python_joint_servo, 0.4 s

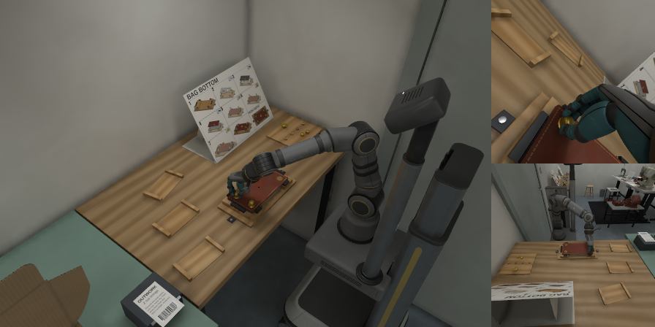R joints -3 9 46 100 -42 56 70, 424 273 56, 0 0 -100, 100 -6 0, 12, tips 12 28 105, 21 50 106, 6 55 105. Torso joints 342. Base. Camera -179 1008 1006, 46 -60 -65, -79 -62 1
arm.servo_j([-0.055, 0.153, 0.808, 1.747, -0.738, 0.975, 1.224])
arm.gripper.move(0.012)
arm.move_thumb(0.012, 0.028, 0.105)
arm.move_index(0.021, 0.050, 0.106)
arm.move_middle(0.006, 0.055, 0.105)
torso.move(0.342)
base.move(0.000, 0.000, 0.000)

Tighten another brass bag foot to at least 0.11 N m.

arm.servo_j([-0.291, 0.406, 0.754, 1.476, -0.915, 1.493, 1.803])
arm.gripper.move(0.000)
arm.move_thumb(0.015, 0.045, 0.099)
arm.move_index(0.019, 0.042, 0.102)
arm.move_middle(0.005, 0.048, 0.102)
